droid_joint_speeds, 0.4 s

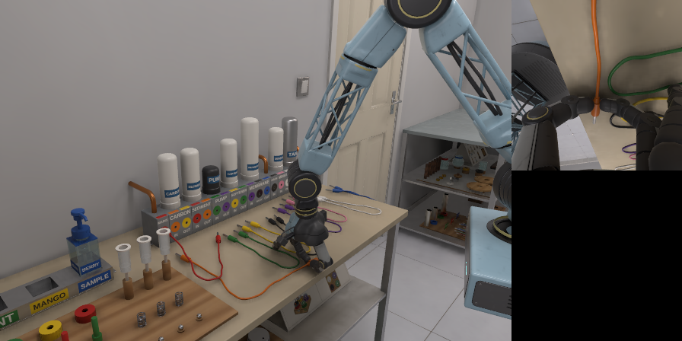R joints -23 33 -10 126 -13 26 54, 546 65 806, -4 -21 -98, 88 -47 7, 7, tips 0 -16 157, 30 120 161, 0 14 159, -30 105 171. Torso joints 455. Base. Camera 244 987 1415, 43 -84 -33, -89 -46 0

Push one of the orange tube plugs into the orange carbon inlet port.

[0.00, 0.00, 0.00, 0.00, 0.00, 0.00, 0.00, 1.00, 0.000, 0.003, -0.002, 0.000, -0.004, 0.003, 0.000, -0.003, -0.001, 0.000, -0.008, 0.005, 0.000, 0.000, 0.000, 0.000]
